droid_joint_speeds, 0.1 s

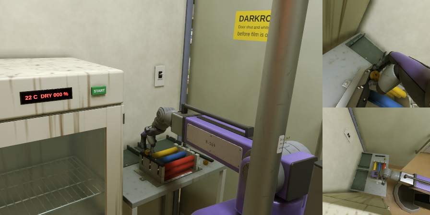R joints 0 87 69 5 -51 -10, 705 32 114, -1 -1 -100, 99 14 -1, 32, tips 15 24 122, 23 71 123, 7 71 123, -9 31 78, -18 32 68. Torso joints 695. Base. Camera -357 568 652, 84 -47 -26, -48 -88 5

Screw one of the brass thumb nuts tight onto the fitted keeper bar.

[0.27, 0.01, 0.142, 1.14, -0.90, -2.32, 0.66, 0.000, 0.000, 0.000, 0.000, 0.000, 0.000, 0.000, 0.000, 0.000, 0.000, 0.000, 0.000, 0.000, 0.000, 0.000, 0.000, 0.000, 0.000, 0.00]
